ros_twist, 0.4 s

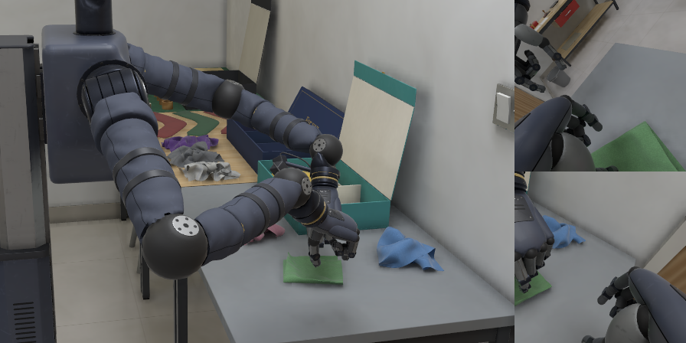R 473 -241 926, 6 26 -96, 99 9 8, 29, tips 15 16 125, 15 77 126, 6 43 74, -10 40 66, -21 39 59. L 493 -79 871, 0 0 -100, 35 94 -1, 32, tips 15 -14 124, 15 -80 126, 7 -43 74, -10 -41 63, -21 -39 59. Base. Camera -38 -1567 1556, 25 92 -31, 97 -25 2

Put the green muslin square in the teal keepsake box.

right_twist: {linear: {x: 0.000, y: 0.000, z: 0.000}, angular: {x: 0.00, y: 0.00, z: 0.00}}
right_gripper: {position: 0.028}
right_thumb: {thumb_x: 0.000, thumb_y: 0.000, thumb_z: 0.000}
right_index: {index_x: 0.000, index_y: 0.000, index_z: 0.000}
right_middle: {middle_x: 0.000, middle_y: 0.000, middle_z: 0.000}
right_ring: {ring_x: 0.000, ring_y: 0.000, ring_z: 0.000}
right_little: {little_x: 0.000, little_y: 0.000, little_z: 0.000}
left_twist: {linear: {x: -0.010, y: -0.022, z: -0.040}, angular: {x: 0.00, y: 0.01, z: -0.06}}
left_gripper: {position: 0.033}
left_thumb: {thumb_x: 0.001, thumb_y: -0.003, thumb_z: 0.001}
left_index: {index_x: 0.000, index_y: 0.000, index_z: 0.000}
left_middle: {middle_x: 0.000, middle_y: 0.000, middle_z: 0.000}
left_ring: {ring_x: 0.000, ring_y: 0.000, ring_z: 0.003}
left_little: {little_x: 0.000, little_y: 0.000, little_z: 0.000}
cmd_vel: {linear: {x: 0.000, y: 0.000}, angular: {z: 0.000}}
